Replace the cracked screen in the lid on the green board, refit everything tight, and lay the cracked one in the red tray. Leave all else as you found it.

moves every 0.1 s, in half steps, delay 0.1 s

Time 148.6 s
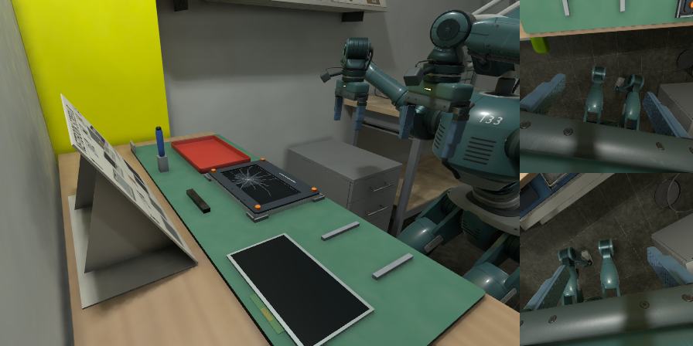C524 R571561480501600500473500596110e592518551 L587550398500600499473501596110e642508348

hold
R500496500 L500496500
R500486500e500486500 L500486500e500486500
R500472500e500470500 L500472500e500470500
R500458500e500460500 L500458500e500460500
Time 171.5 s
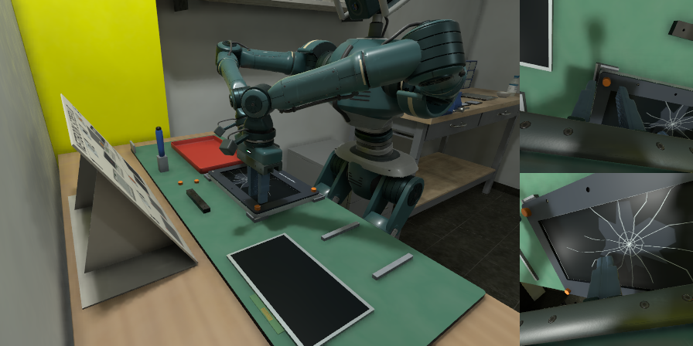C524 R504589438524590464452543576000e475514528 L502584401500600500447500585030e570504379

hold
hold
R498510500 L500514500
R498522500 L500526500e490506504
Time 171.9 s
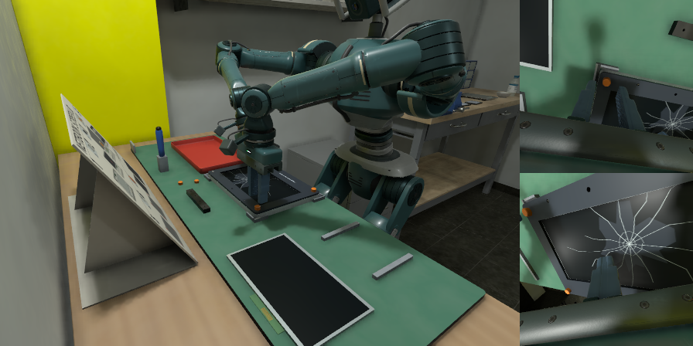C524 R504589438524590464452543576000e475514529 L501584401500600500447500585030e570504379

R500522500 L500532500
R500514498 L498526500
R500510498 L500518500500498500500
R502514498
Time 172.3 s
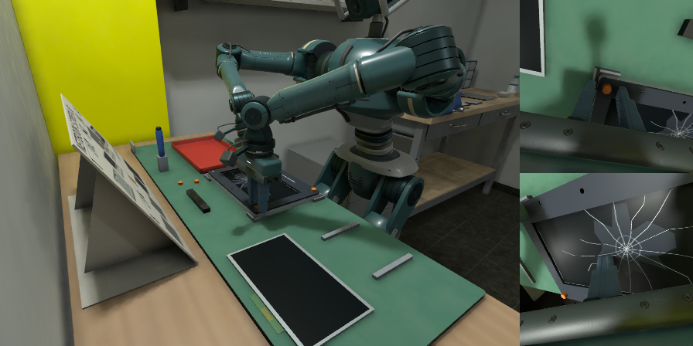C524 R504592438524590464452543576000e475516528 L502590401500600500447500585030e569506380

hold
L500500500500500500470
hold
hold
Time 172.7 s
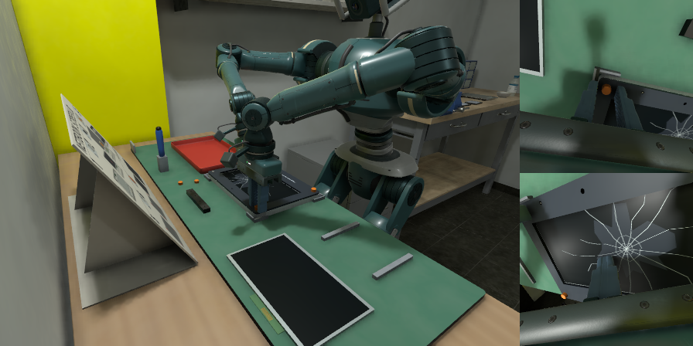C524 R504592438524590464452543576000e475516528 L502590401500600500446500584021e569507380

hold
hold
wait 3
L498496498
L498490498
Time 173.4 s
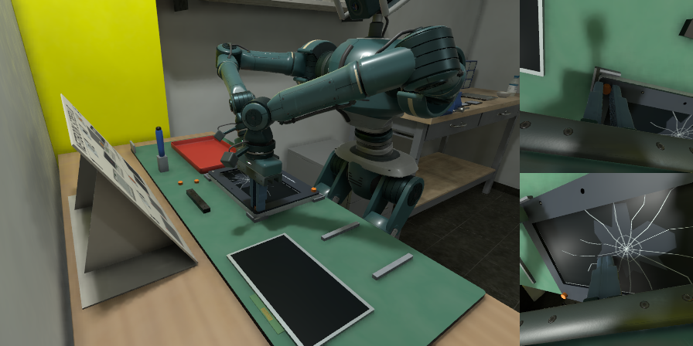C524 R504592438524590464452543576000e475516528 L502590401500600500446500584012e569507380

L498484500
L500486500
L500492498
hold
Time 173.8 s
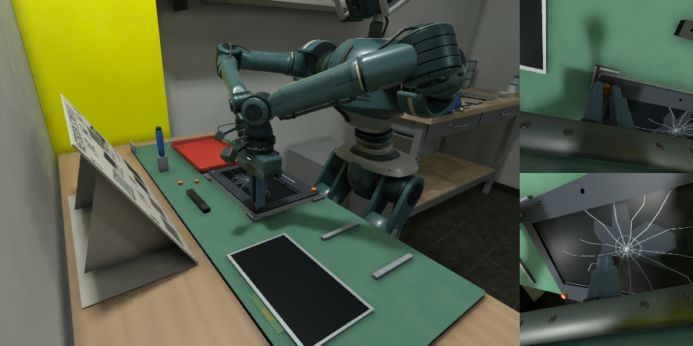C524 R504592438524590464452543576000e475516528 L502587401500600499446500584012e569505380

hold
hold
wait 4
L476502497
L452502494
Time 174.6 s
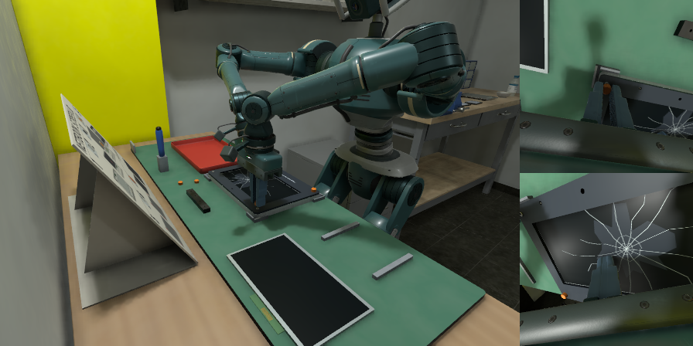C524 R504592438523590464452543576000e475516528 L501587401500600499446500584012e569505380

L440508492
L438516490
L456526491
L476532497
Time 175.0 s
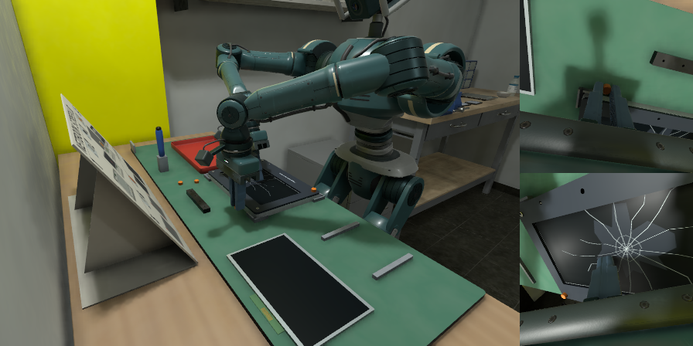C524 R504592438524590464452543576000e475516528 L488590399501600500446501584012e559512387

L490532498
L496526498
L500514498
hold
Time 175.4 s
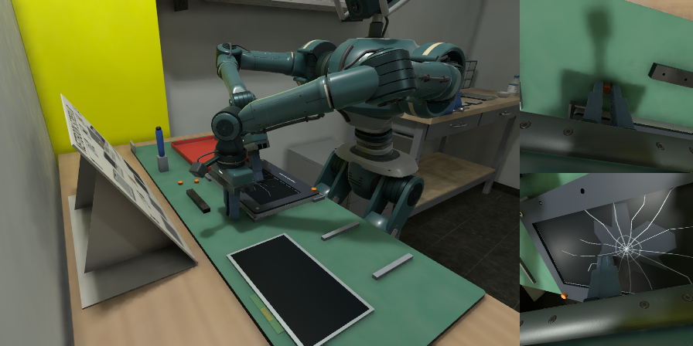C524 R504592438524590464452543576000e475516528 L487595399500600500446500584012e557515388

hold
L500504500500500498518
hold
hold
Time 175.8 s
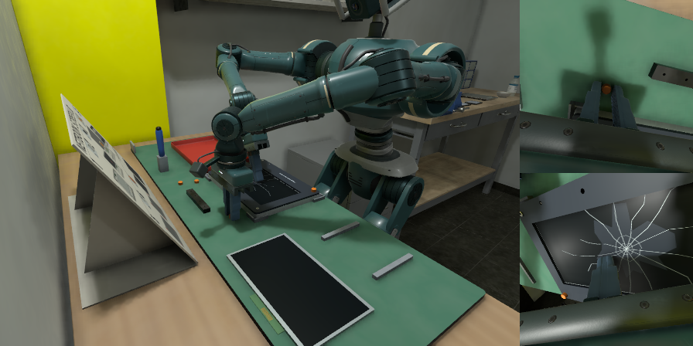C524 R504592438524590464452543576000e475516528 L487595400500600499446501584021e557515388

hold
hold
hold
L500484498
L502466500
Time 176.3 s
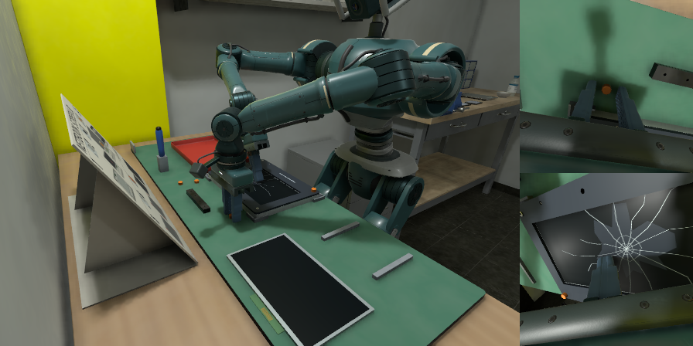C524 R504592438524590464452543576000e475516528 L487595399501600499446501584030e557515388

L512460506
L528466513
L553474524e537458477
L571480534
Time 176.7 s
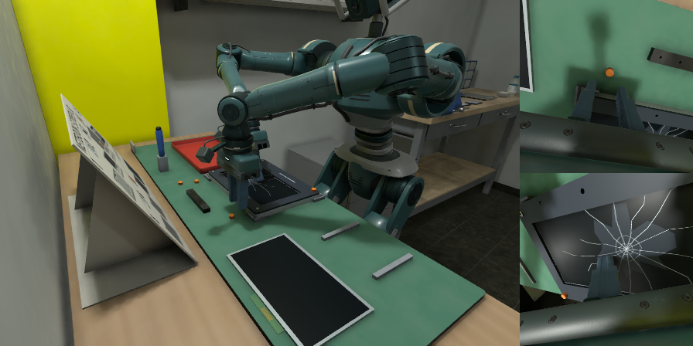C524 R504592438524590464452543576000e475516528 L492587402500600499446501584030e561510386

L583488541
L587492543
L591494543
L591496543e545470482
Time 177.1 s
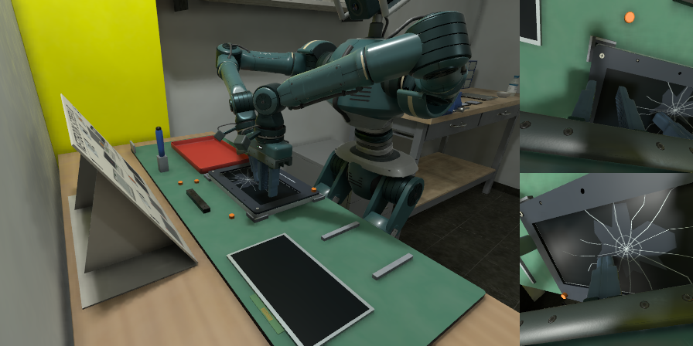C524 R504592438524590464452543576000e475516528 L513584412500600499446501584030e574500378

L589498543
L587498543
L579504537
L565510532
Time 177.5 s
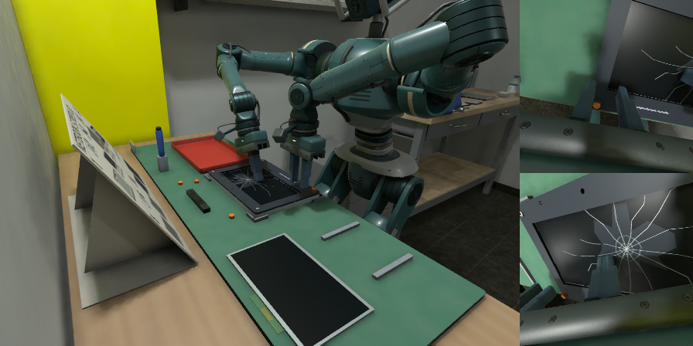C524 R504592438524590464452543576000e475516528 L529583420500600499446501584030e581496376

L545518523
L526526513
L512530504e492506500
L502528500
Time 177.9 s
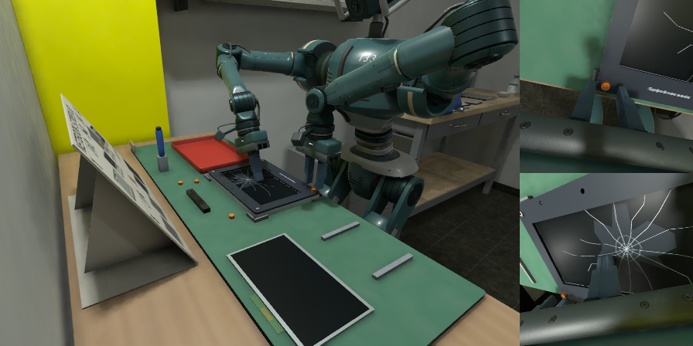C524 R504592438524590464452543576000e475516528 L539588424500600500446500584030e583497375

L498518498
hold
hold
L500500500500500500471
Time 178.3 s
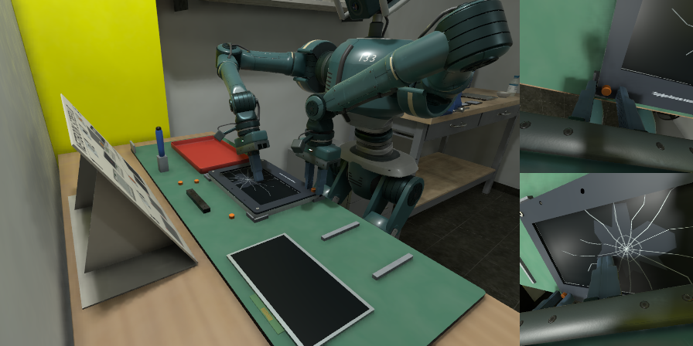C524 R504592438524590464452543576000e475516528 L538591424500600500446501584030e582498375

hold
hold
hold
hold
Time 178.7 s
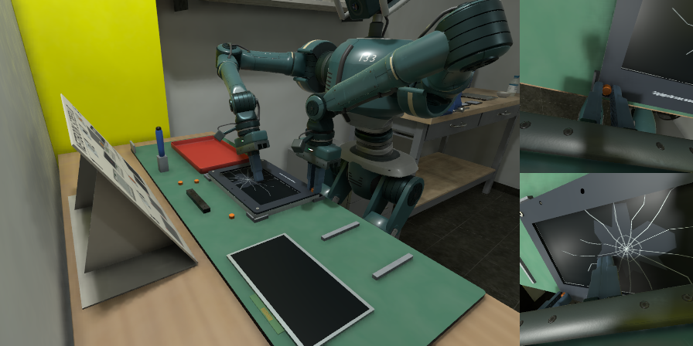C524 R504592438524590464452543576000e475516528 L539591424500600499446501584012e582498375

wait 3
L498494500
L498488500
L498484500
L500488498
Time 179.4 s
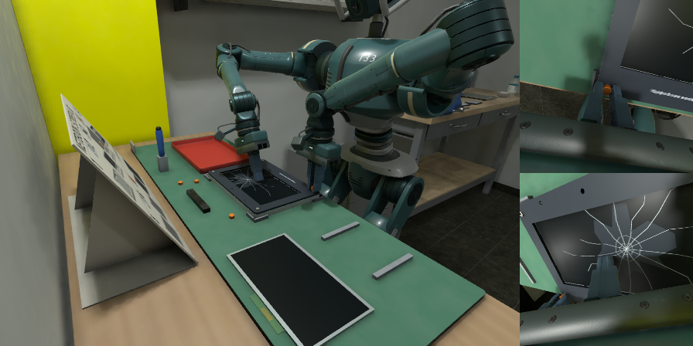C524 R504592438524590464452543576000e475516528 L538588425500600500446500584012e583497375

L500494498
hold
hold
L478500487
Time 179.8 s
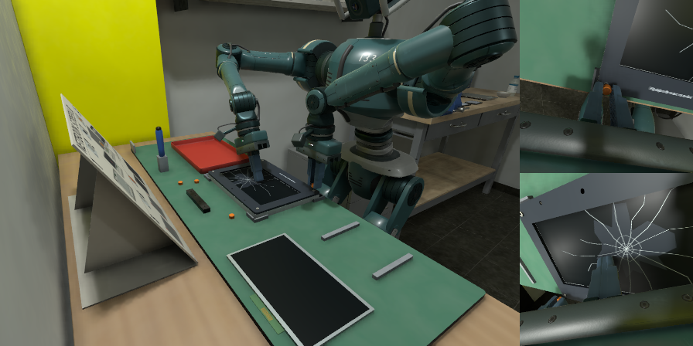C524 R504592438524590464452543576000e475516528 L538587425500600499446501584012e583497375

L451500474
L429500462
L412500453e470512511
L404502447e462514515
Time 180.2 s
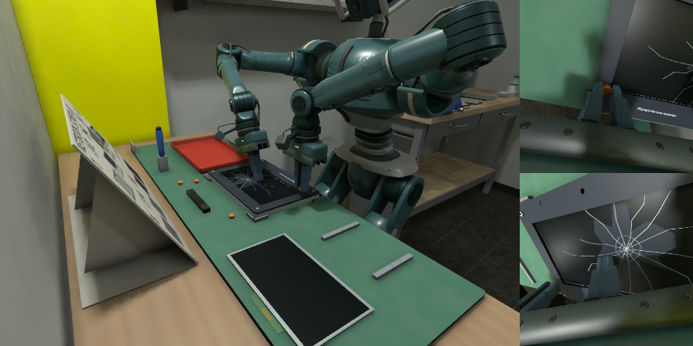C524 R504592438524590464452543576000e475516528 L524587417501600500446501584012e579499376

L402502447e459518517
L402500447
L402500447
L402502447
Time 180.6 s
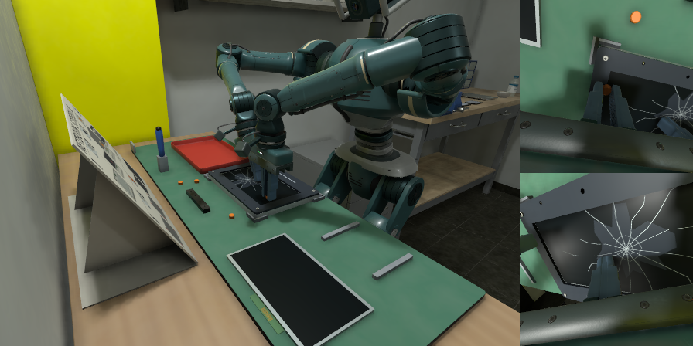C524 R504592438524590464452543576000e475516528 L506587407501600500446501584012e571503379

L402504447
L410510451
L425518458
L447526472
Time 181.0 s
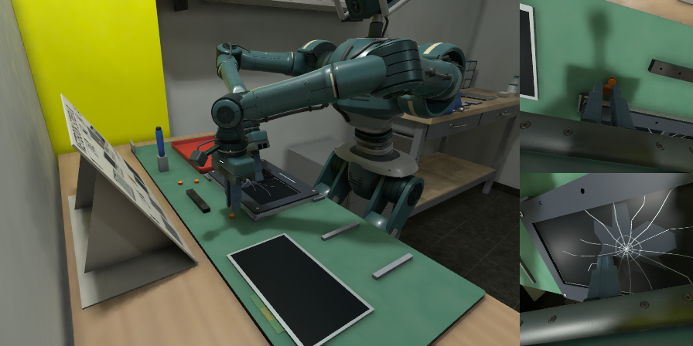C524 R504592438524590464452543576000e475516528 L486589396501600500446501584012e559511387

L469532483
L486530492
L496524496
L498514498
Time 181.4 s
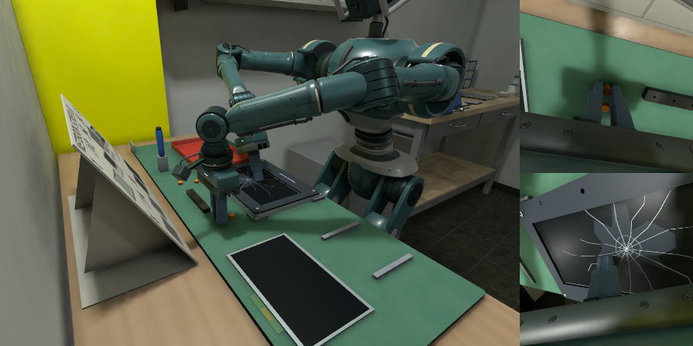C524 R504592438524590464452543576000e475516528 L480595393500600499446501584012e553519392

hold
L500502500
hold
hold
hold
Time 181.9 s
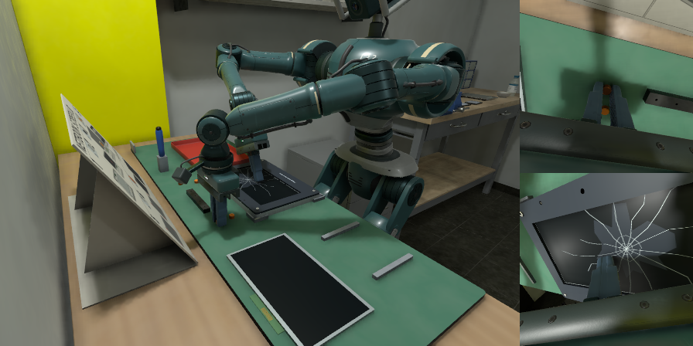C524 R504592438524590464452543576000e475516528 L480595393500600499446501584012e553519392

L498502500502500500518
hold
hold
L500502498
hold
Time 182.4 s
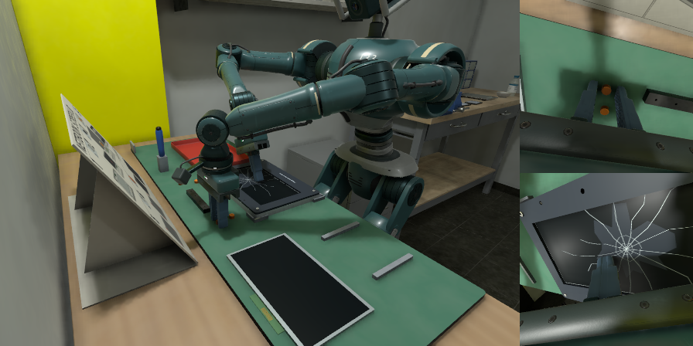C524 R504592438524590464452543576000e475516528 L480595393500600500446500584030e553520393

hold
hold
R502498502 L500484500
R500480502502500500540 L502466498
R488462502504504500540 L514454496e518462485
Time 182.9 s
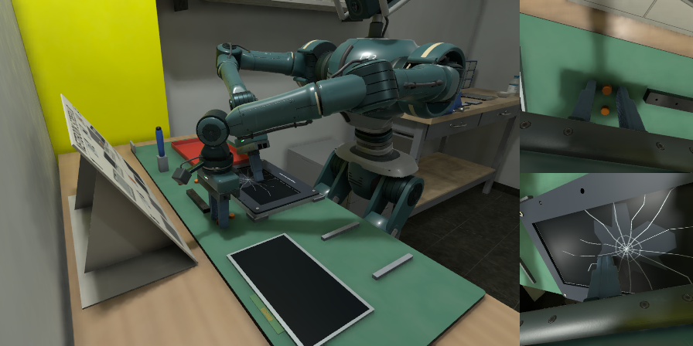C524 R504591438524590464452543576000e475515528 L480593393500600500446500584030e553518392

R474454509506508502540 L530452491500498500500
R451452518510512504537 L555454478500496500500
R429452524512514504500 L577456469500496500500
R417452527514516504500 L591458465500496500500
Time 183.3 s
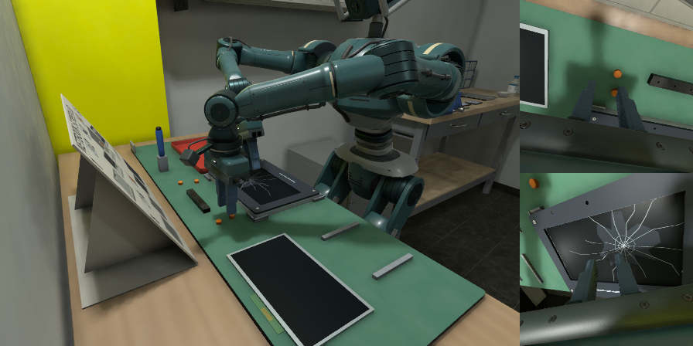C524 R496581441520593468457537582034e475510532 L489583390500600499445501583030e565508383

R411454529516518505500e505470516 L597462465500496500500
R409456531516518505500e506468510 L599464465500496498500
R409458531514518506500 L599464463500494498500
R409458531514518506500 L597462463e599480469
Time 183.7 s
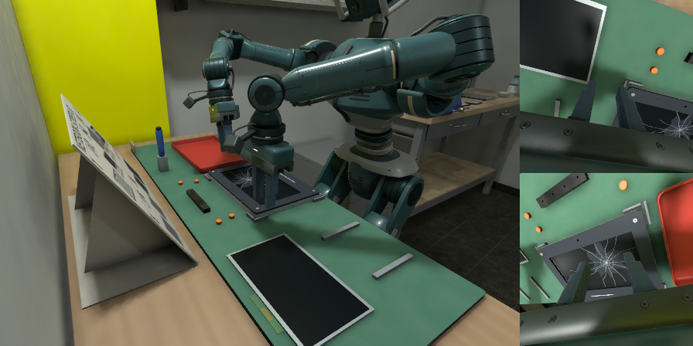C524 R479572446514596476465528590049e476505534 L507576383500600499443501582030e581502374

R409458531516518505500 L597462463502496498500e601482477
R407460531516518505500 L599464463502494498500
R407464531514518506500 L599466463500494498500
R405470533514518506500 L599464463500496498500
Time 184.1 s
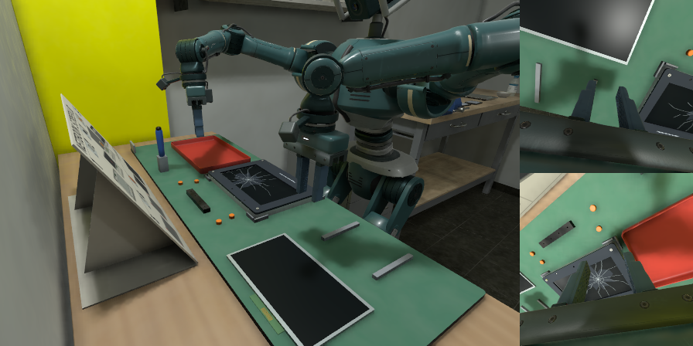C524 R459564453507599485477516596049e477501533 L528567375500600499439500579030e603499369

R405478533514518506500 L597464465500496498500e600532493
R413488531514516506500 L589466467500496498500e592534499
R423494527512514506500 L577472467500496498500
R441500520510510504500 L559478476500496498500
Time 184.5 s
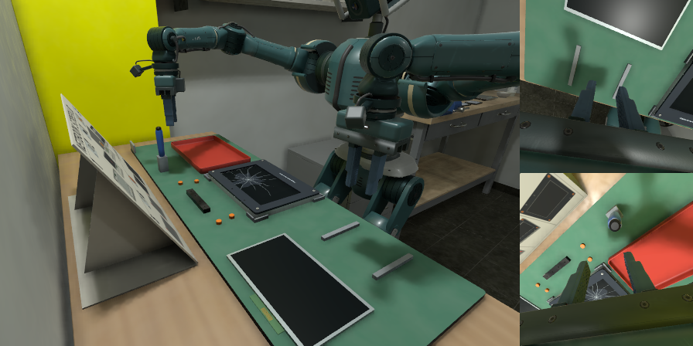C524 R438558460503600495490505599049e478501527 L549559367500600499437501577030e625504368

R458502513506506502500 L541484483
R478502505 L522492491
R494502502502502502500
R500502500 L500500500
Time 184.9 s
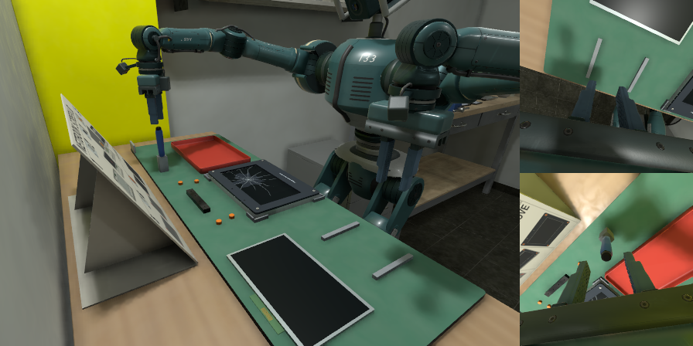C524 R429558463501600500495500600049e479504520 L558556364500600499435501576030e634508369

hold
hold
R500526500
R502554500
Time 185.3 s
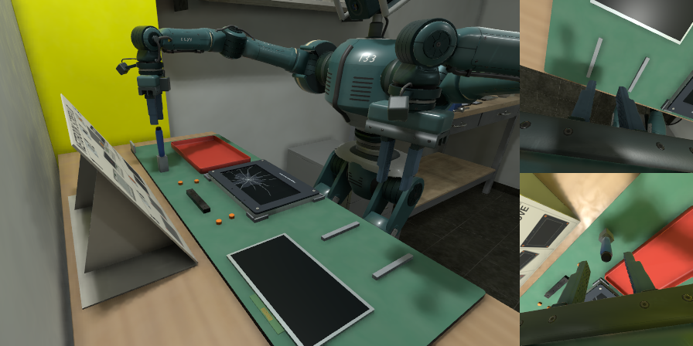C524 R429559463501600500496500600049e478504520 L558556364501600499435501576030e633508369

R502584500
R500594500
R500574500
R500542500
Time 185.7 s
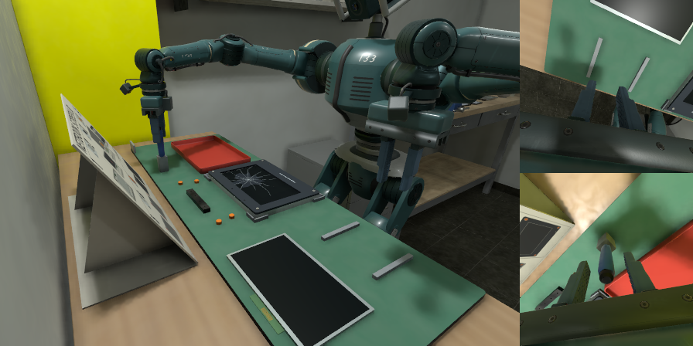C524 R429575463501600501496499600049e477511521 L558556364501600499435501576030e633508369

R500516500
hold
R500500500
R500500500500498500460
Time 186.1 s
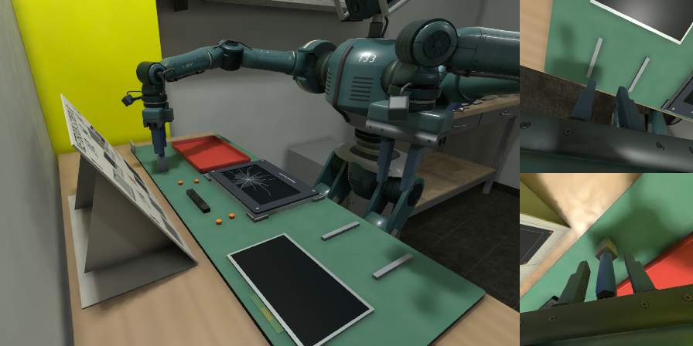C524 R429580463501600500496500600049e476513521 L558556364501600499435501576030e633508369

R500500500500498500460
R500500500500500500460
R500500500500500500464
hold
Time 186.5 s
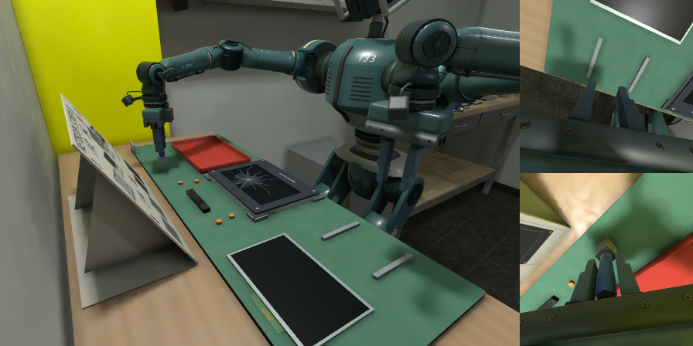C524 R429580463501600500495500600022e476513521 L558556364501600499435501576030e633508369

hold
hold
hold
R500486500
R500472500
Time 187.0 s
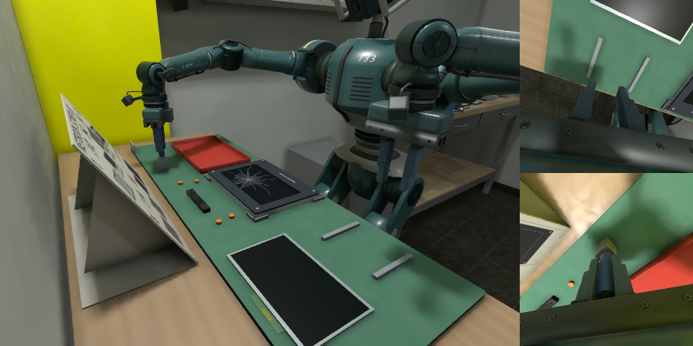C524 R429580463501600501495499600017e476513521 L558556364501600499435501576030e633508369

R500464498e506476500
R500464500
R500466500
R502468500
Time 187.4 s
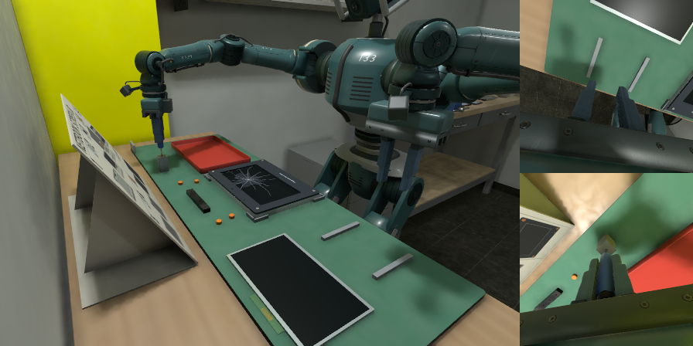C524 R429573463501600500495500600017e477509521 L558556364501600499435501576030e633508369

R500466500
R500468500
R500480498
hold
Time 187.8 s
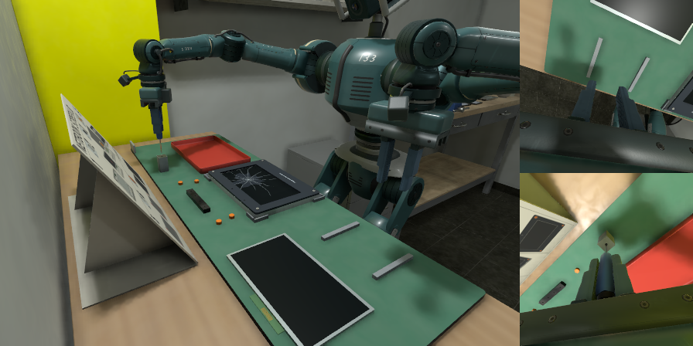C524 R429566463501600500495500600017e478506521 L558556364501600499435501576030e633508369

R500500500
hold
R504500500500502500500
R524502495500510500500
R548504488500518500500
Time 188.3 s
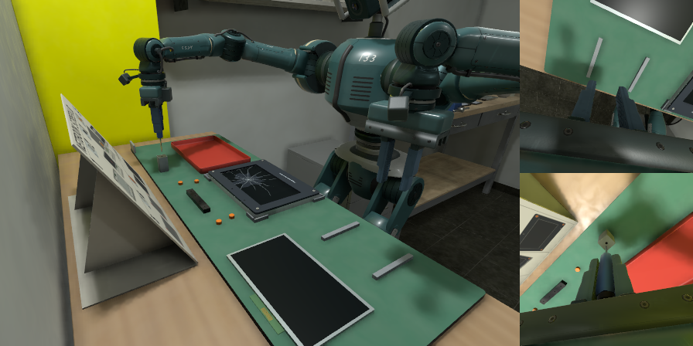C524 R431566463501600500498500600017e478505522 L558556364501600499435501576030e633508369

R573506482500526500500
R589508475498532500500
R597512471498534498500
R597514469500536498500e506480500
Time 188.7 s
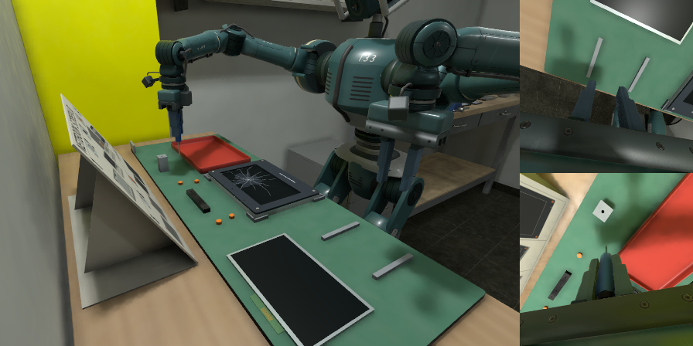C524 R449567458500600500520500598017e478501527 L558556364501600499435501576030e633508369

R589512471500534498500e508478492
R579512475500528498500e508482488
R561508480500522498500
R542508487500516500500
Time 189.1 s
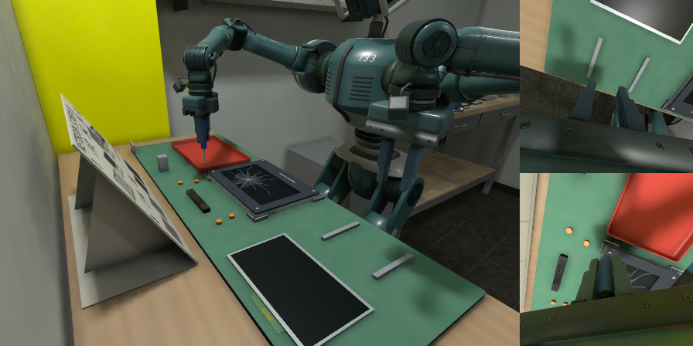C524 R467570452501600500540499591017e479497525 L558556364501600499435501576030e633508369

R522504491500510500500
hold
hold
hold
R500500500500540500500
